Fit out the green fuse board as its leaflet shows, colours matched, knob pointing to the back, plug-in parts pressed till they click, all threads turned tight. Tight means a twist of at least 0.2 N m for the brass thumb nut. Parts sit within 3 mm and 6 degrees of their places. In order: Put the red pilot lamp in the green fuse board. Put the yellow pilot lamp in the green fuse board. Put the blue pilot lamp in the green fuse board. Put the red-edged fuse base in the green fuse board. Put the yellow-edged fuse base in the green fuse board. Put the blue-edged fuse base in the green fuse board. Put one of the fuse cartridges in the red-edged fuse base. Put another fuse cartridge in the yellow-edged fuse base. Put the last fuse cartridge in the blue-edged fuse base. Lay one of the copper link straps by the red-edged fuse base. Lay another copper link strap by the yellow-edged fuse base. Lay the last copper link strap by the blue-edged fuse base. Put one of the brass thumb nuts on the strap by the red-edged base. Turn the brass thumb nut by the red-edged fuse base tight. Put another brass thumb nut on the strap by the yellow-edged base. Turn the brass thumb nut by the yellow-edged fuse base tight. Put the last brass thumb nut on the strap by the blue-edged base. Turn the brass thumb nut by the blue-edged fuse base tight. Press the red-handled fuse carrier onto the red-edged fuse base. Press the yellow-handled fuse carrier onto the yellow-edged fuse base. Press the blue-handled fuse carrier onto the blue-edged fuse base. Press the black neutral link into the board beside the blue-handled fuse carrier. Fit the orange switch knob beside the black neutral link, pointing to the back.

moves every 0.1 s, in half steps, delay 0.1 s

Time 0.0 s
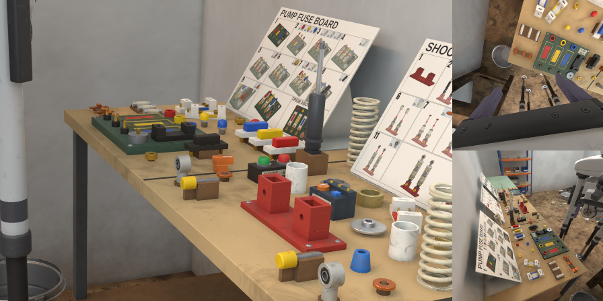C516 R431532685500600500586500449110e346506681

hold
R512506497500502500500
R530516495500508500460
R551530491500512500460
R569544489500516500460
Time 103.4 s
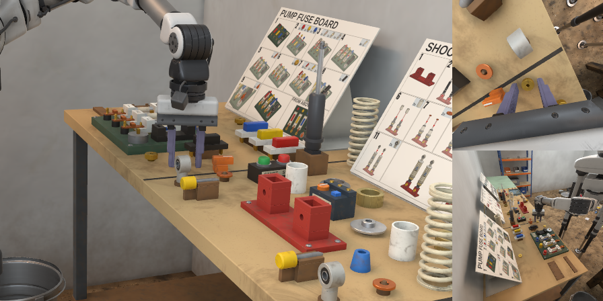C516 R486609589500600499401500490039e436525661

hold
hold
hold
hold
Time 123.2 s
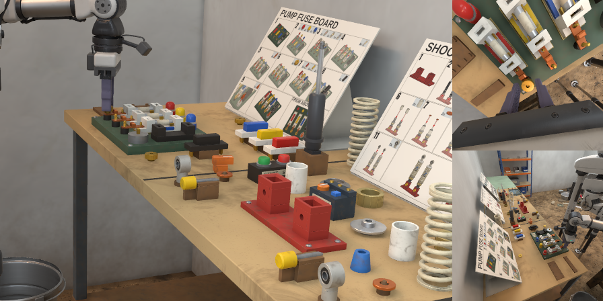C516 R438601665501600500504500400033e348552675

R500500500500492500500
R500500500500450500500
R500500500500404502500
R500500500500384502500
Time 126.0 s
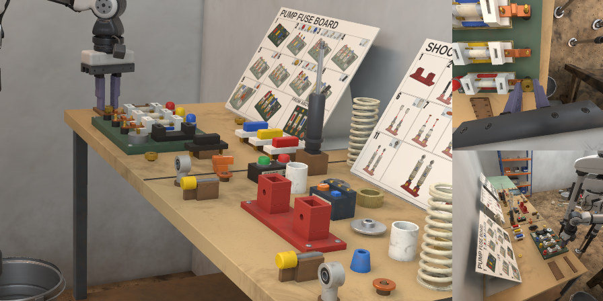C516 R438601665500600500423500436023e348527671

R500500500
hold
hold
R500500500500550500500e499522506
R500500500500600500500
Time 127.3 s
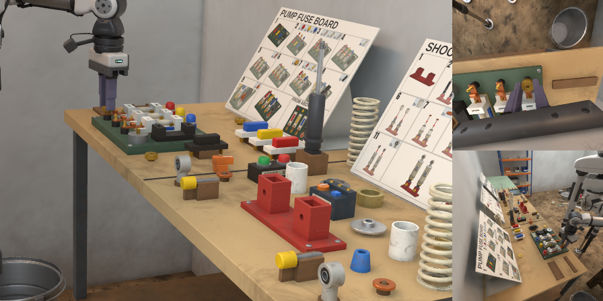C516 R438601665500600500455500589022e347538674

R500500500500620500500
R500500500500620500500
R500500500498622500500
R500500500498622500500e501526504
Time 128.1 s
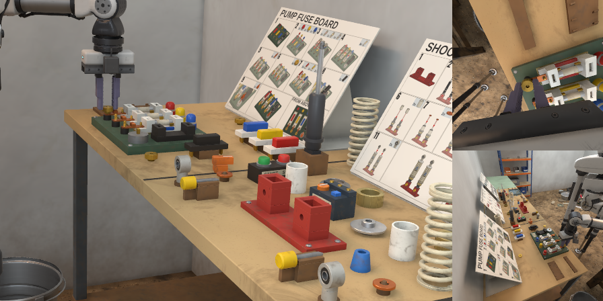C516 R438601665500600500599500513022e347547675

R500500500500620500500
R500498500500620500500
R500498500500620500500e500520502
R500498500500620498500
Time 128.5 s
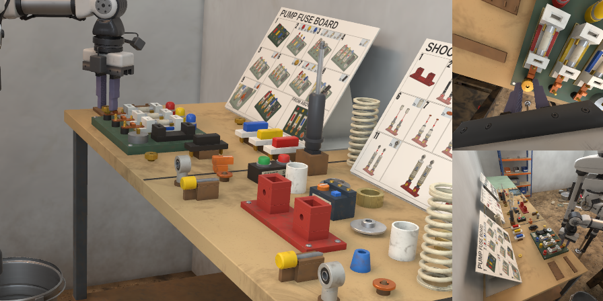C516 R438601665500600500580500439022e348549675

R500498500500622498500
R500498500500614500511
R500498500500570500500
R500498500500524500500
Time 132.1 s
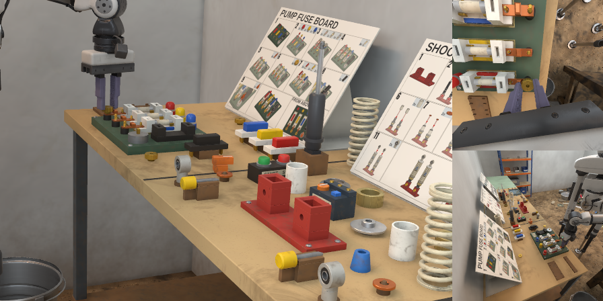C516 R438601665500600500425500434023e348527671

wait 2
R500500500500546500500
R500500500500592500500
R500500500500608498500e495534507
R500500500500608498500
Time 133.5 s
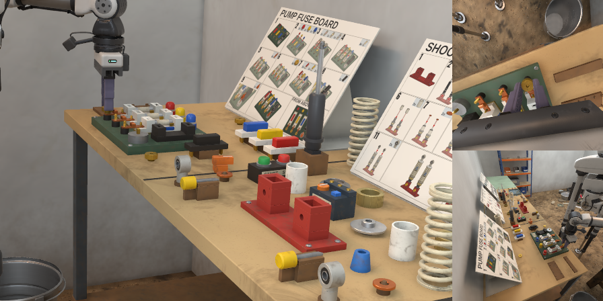C516 R438601665500600500488500599023e347541674

R500500500500610498500
R500500500500610498500
R500500500500610500500
R500500500500610500500
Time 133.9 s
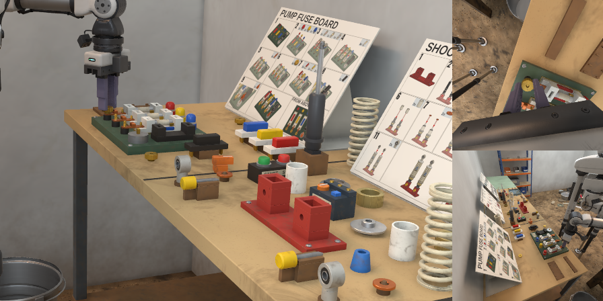C516 R438601665501600500564500577023e347544674

R500500500500610500500e505522503
R500500500500610500500
R500500500500610500500
R500500500500604500500
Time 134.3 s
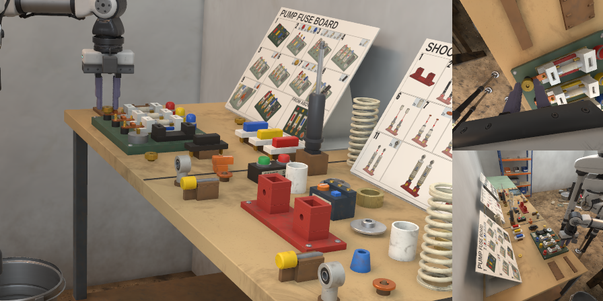C516 R438601665500600500599500517025e347547675

R500500500500566500500
R500500500500526500500
hold
hold
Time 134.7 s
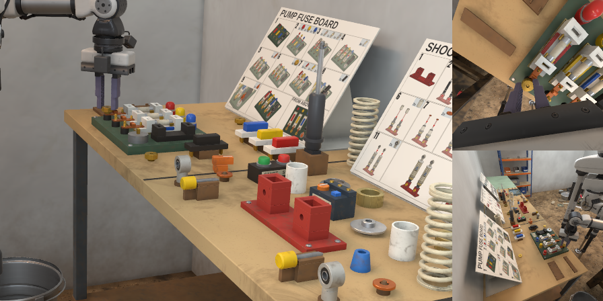C516 R438601665500600500597500478022e348549675

R500500498500536500500
R500500498500574500500
R500500500500590500500
R500500500500590500500
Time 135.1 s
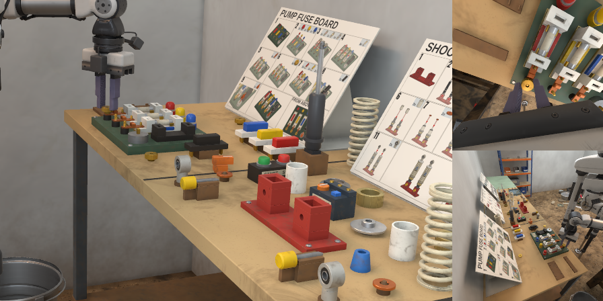C516 R438601665500600500580500440025e348550675

R500500500500588500500
R500500500500582498500
R500500500500552498500
R500500500500520500500
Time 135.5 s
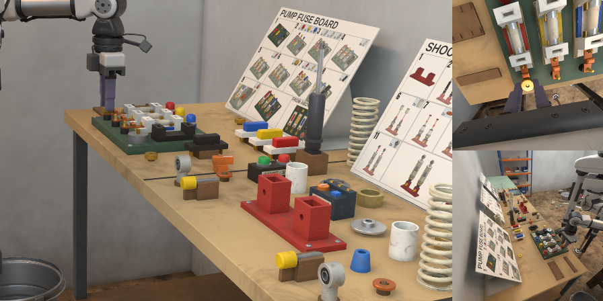C516 R438601665501600499539499408024e348551675

hold
hold
R500500500500502500511
hold
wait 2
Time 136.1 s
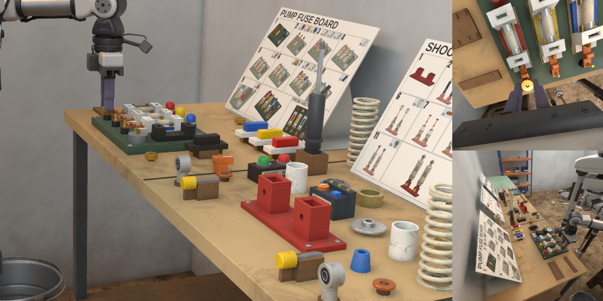C516 R438601665500600499536499407029e348551675

hold
hold
R502490502500498500500
R507474503500494500500e511494504
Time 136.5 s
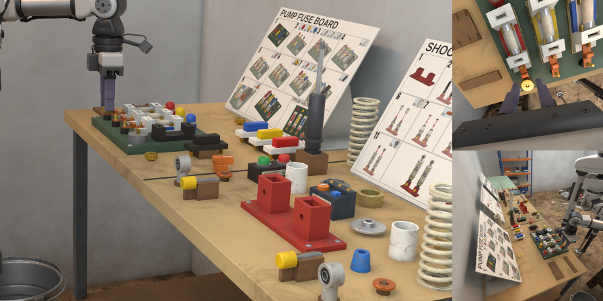C516 R438601665500600499535499407034e348551675

R524466507500476500500
R551470515500450500500
R575478524502428500505
R590486529500412500500
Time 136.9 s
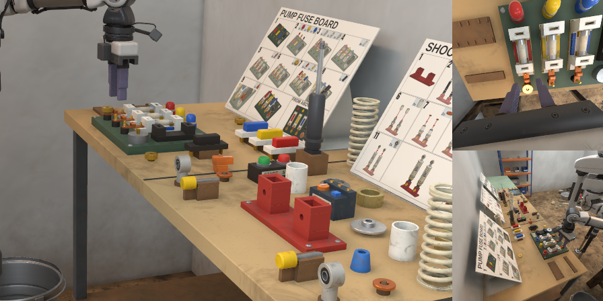C516 R446594668500600500559500419034e354548677

R599492531500402500500
R603498532502398500500
R604504534502396500500
R604510534502396498500
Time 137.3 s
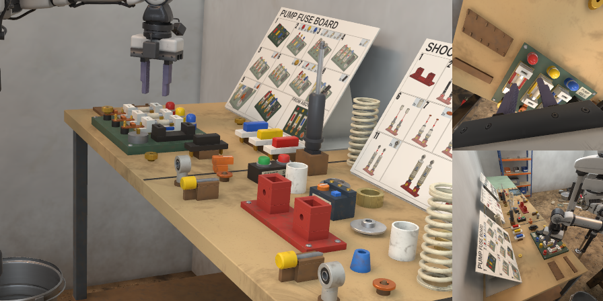C516 R470593676500600500599500489039e379541682

R604514534502396498500
R603516532502396500500
R603518532502398500500
R603522532502400498500e602518481
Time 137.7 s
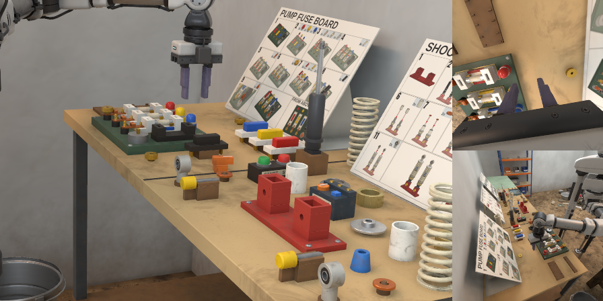C516 R489596682499600500584500553039e396540681

R595526530502408498500e593520477
R581526525502418500500
R564524521502438500500
R549524516502464498500
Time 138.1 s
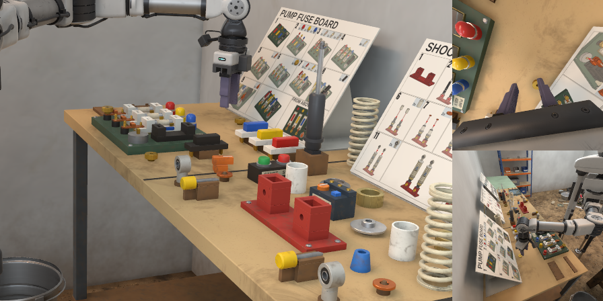C516 R510601688499600500531500595039e420544675

R529522512502484498500
R513516505
R502508502
hold
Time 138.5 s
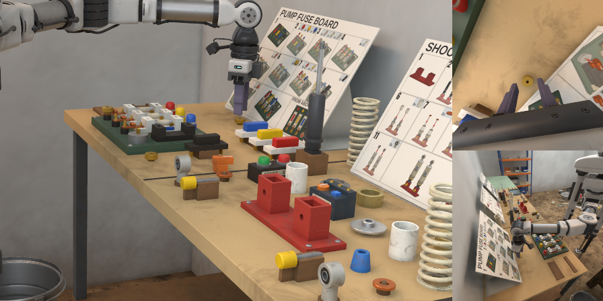C516 R514604690500600501524499597039e424546673

hold
hold
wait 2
R502512500
R502524498
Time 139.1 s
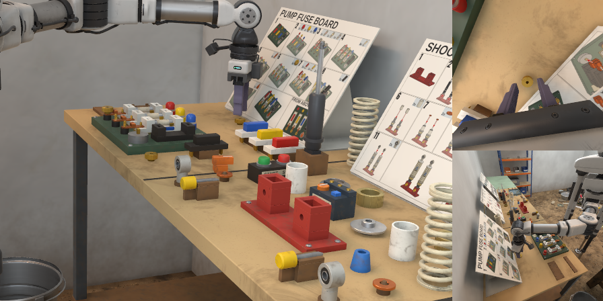C516 R514604690500600501524499597039e424546673

R502526498
R500520500500500500461
R500514500
R500508500
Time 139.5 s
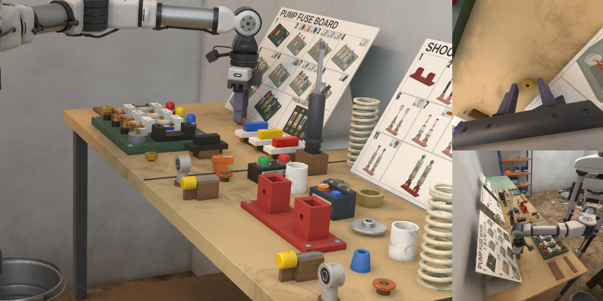C516 R514609689500600501524499597039e424548673

R500504500
hold
hold
R486482493500486500500
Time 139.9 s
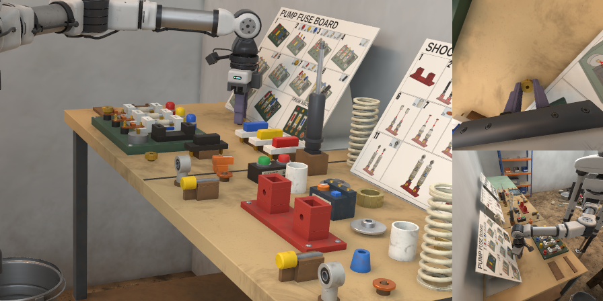C516 R514610689500600501524499597022e425548673

R472464484500470500500
R452446476500452500500
R435442465498432500500
R416444455498412500500
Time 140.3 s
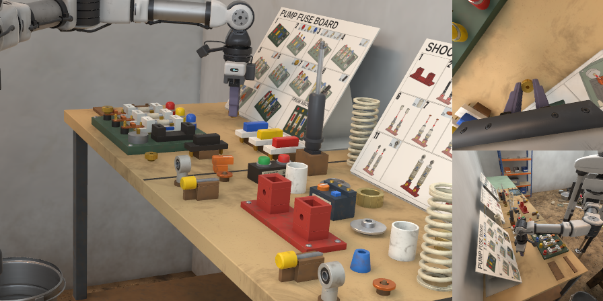C516 R508604686500600501503499600022e418544676

R402450446498398500500
R395460441498390500500
R392472440498388500500
R393482442498388500500
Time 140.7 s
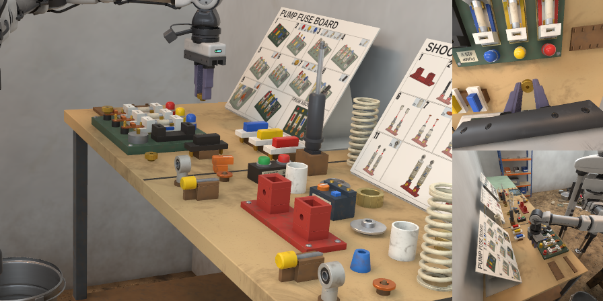C516 R486592674501600501429500570022e392533681

R393490442498388502500
R393498442498388502500e403464487
R395504443498390500500e405466480
R407510449498400500500e415470478
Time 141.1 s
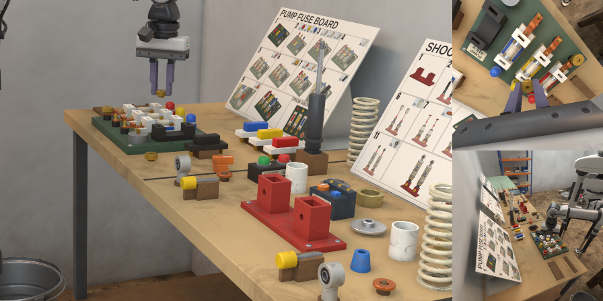C516 R463591661500600501400501495022e371525677

R421514456498416500500
R437516467498442500500
R454516475498468500500
R477514487498486500500
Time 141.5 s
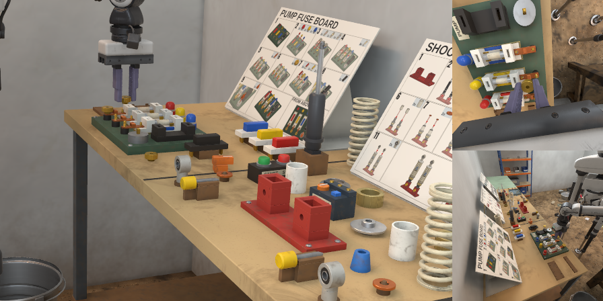C516 R447594653501600500417501444022e358521673

R493510495
R500506500
hold
hold
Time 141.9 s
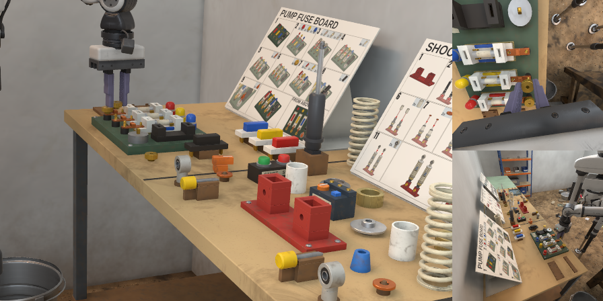C516 R445596652500600499419500441022e358521673

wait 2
R500506500
R498510500
R498512500
R500512500
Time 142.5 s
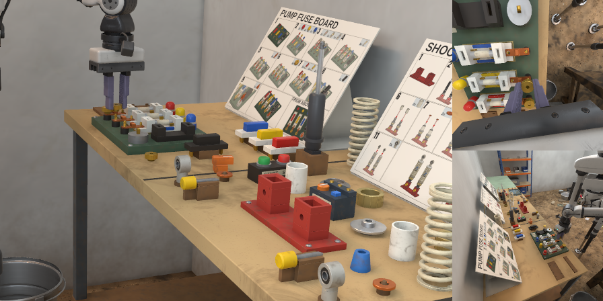C516 R445598652500600499419500441022e358522673

R500514498
R500516498
R500514500
R500510502
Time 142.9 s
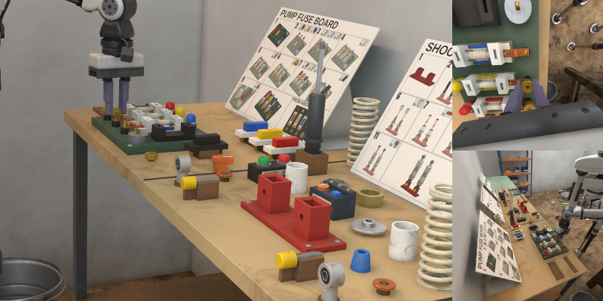C516 R445601651500600499419500441022e358523674

hold
R500504502
hold
hold
R500504502502546500500
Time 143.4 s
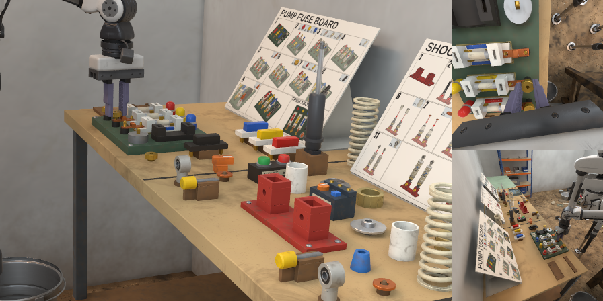C516 R445601651500600499419500441022e358523674

R500504502502594500500
R500504502502612500500
R500504502500614500500e498536511
R500504502500614500500
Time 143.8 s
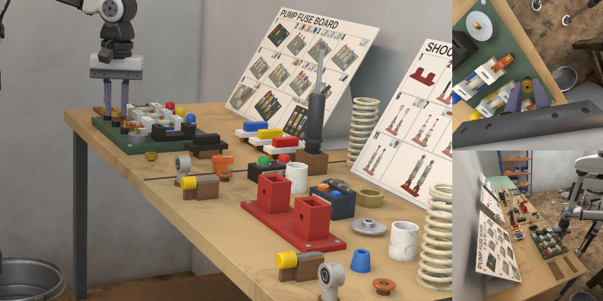C516 R445601651500600499401500512022e358529676

R500504502500614498500
R500504502500614498500
R500504502500614500500
R500504502500614500500
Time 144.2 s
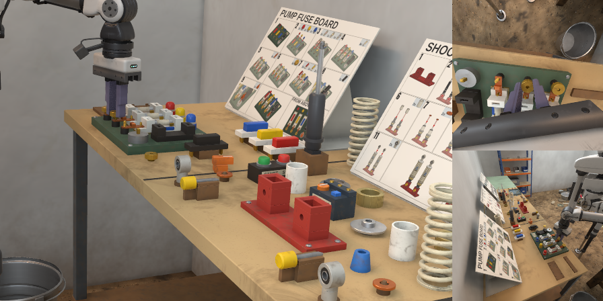C516 R445601651500600500443500582022e358534677

R500504502500614498500
R500504502500614498500
R500504502500616500500e497528505
R500504502500616500500
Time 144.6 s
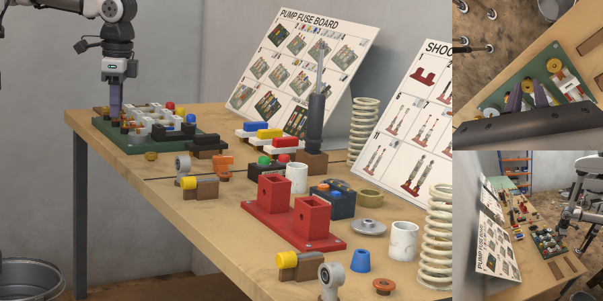C516 R445601651500600500513500599022e358537678

R500504502500614500500
R500504502500614500500
R500502502498614500500
R500502502498614500500
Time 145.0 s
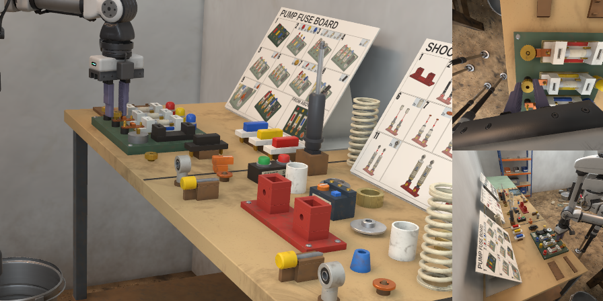C516 R445601651500600500588500547022e358543678

R500502502500614500500
R500502502500614500500
R500502502500614500500e498524502
R500502502500614500500
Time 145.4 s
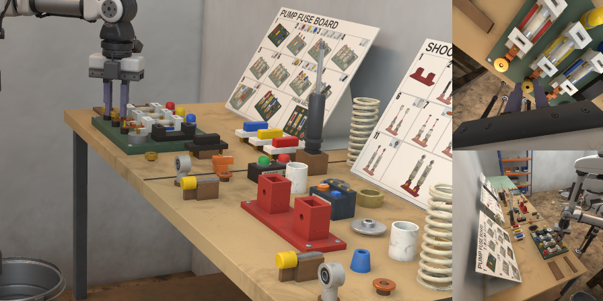C516 R445601651500600500594500465022e358547679

R500502502500614500500
R500502502500614500500
R500502502500616500500
R500502502500616500500
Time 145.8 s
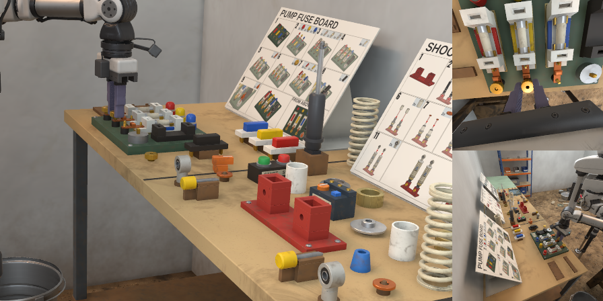C516 R445601651500600500546500411022e358549679

R500502502500606500511
R500502502500566500500
R500502502500526500500
hold
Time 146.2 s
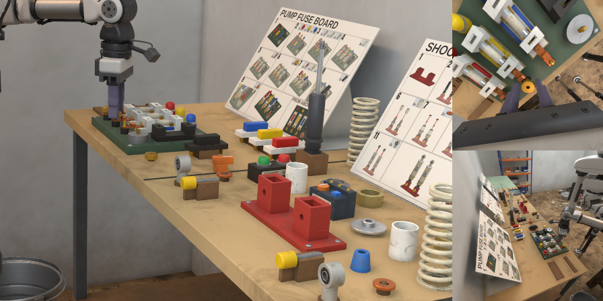C516 R445602651500600500487500401033e358551679

R500500500500492500500
R500496500500450500500
R500494500500406500500
R500496500500384500500e502490500
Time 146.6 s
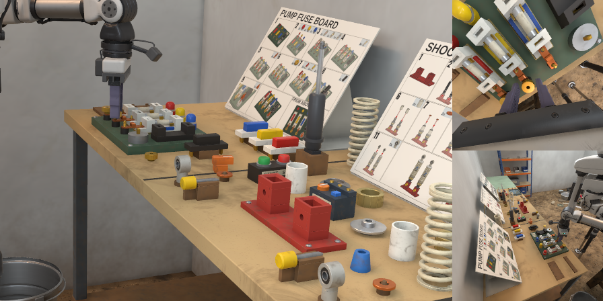C516 R445601652500600500521500402033e358550679

R500500500500380500500
R500500500500380500500
R500500500500380500500
R500500500500380500500
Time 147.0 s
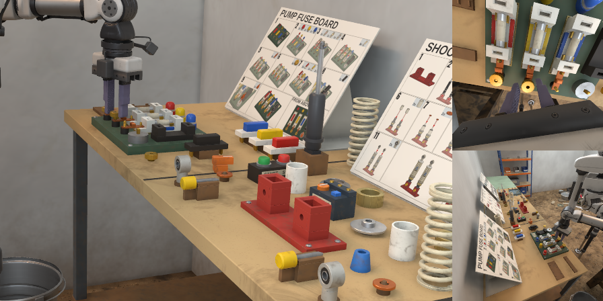C516 R445601652500600500590500456033e358547679

R500500500500380500500
R500500500500378500500
R500500500500378500500
R500500500500380500500
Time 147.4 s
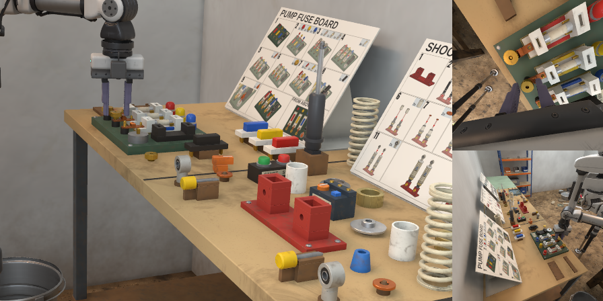C516 R445601651500600500595500533033e358544679

R500500500500380500500
R500500500500380500500
R500500500500380500500
R500500500500380500500
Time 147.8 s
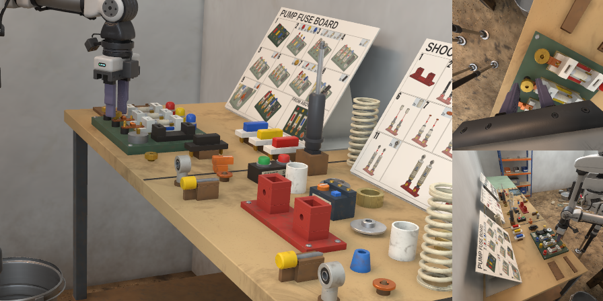C516 R445601651500600500523500597033e358538678

R500500500500380500500
R500500500500380500500
R500500500502380500500
R500498500502380500500
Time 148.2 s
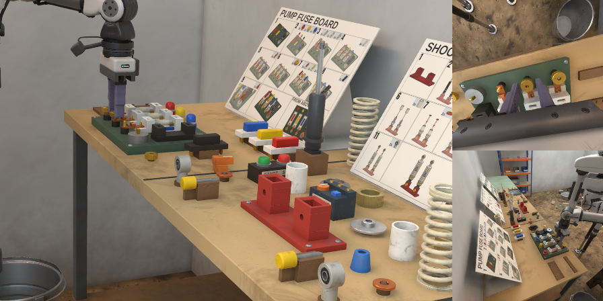C516 R445601652500600500438500579033e358532677

R500498500500380500500
R500500500500380500500
R500502500500380500500e502476491
R500500498500380500500
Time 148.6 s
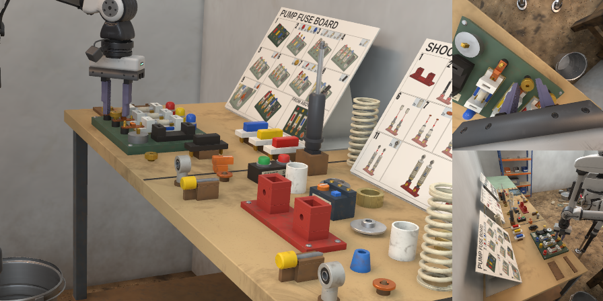C516 R445601652500600500400500501033e358525675

R500498500500380500467e503482493
R500498500500380500500e500502500
R500502500500388500500e500506502
R500502500500428500500
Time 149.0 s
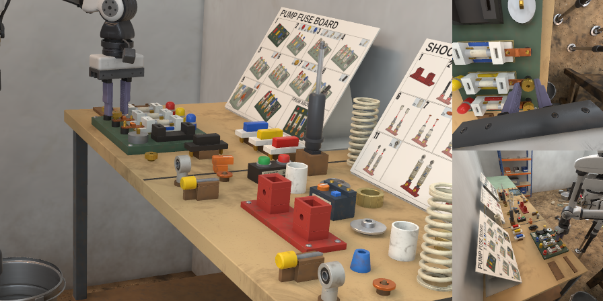C516 R445601651500600500435500424023e358524674

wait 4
R500500502500500500500
hold
hold
R502500502500548500500
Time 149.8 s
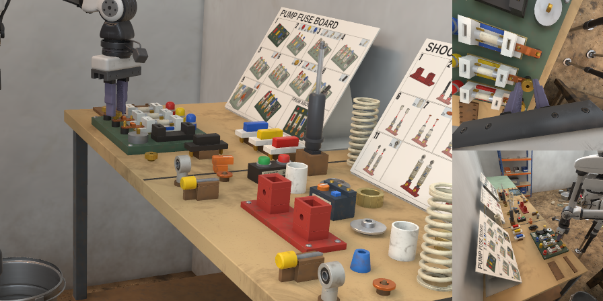C516 R445601651500600500445500416022e358523674

R502500502500594500500
R500500502500612500500
R500500502500614500500
R500500502500614500500e498534509
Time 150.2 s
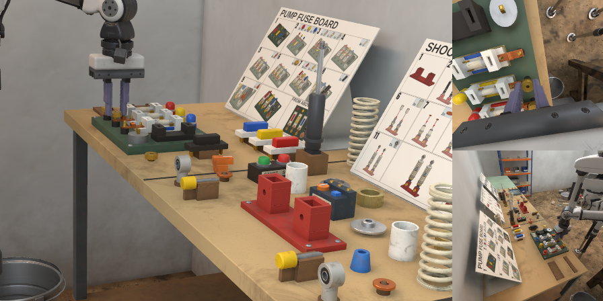C516 R445601651500600500403500476022e358528676

R500500502500614500500
R500500502500614500500
R500500502500614500500
R500500502500614500500
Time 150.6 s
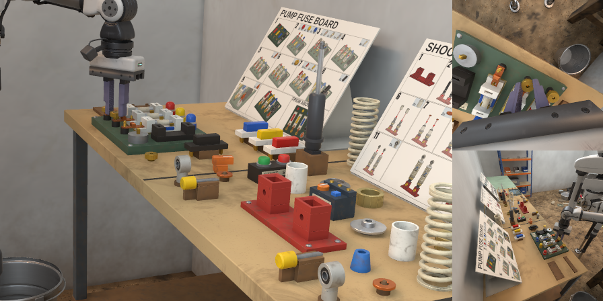C516 R445601651500600500412500548022e358533677

R500500502500612500500
R500500502500612500500e497528505
R500500502498614500500
R500500502498614500500
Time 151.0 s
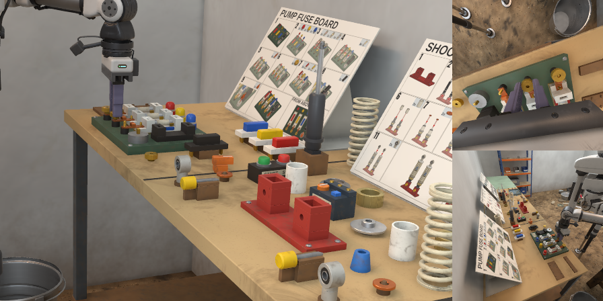C516 R445601651500600500487500599022e358540678

R500500502500612498500
R500500502500612498500
R500500502500612500500
R500500502500612500500
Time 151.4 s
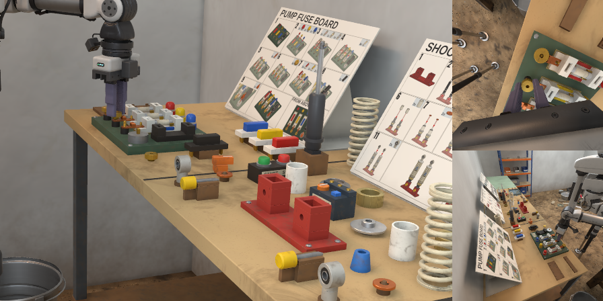C516 R445601651500600500556500583022e358543678

R500500502500612500500
R500500502500614500500e503526503
R500500502500614500500
R500500502500612500500
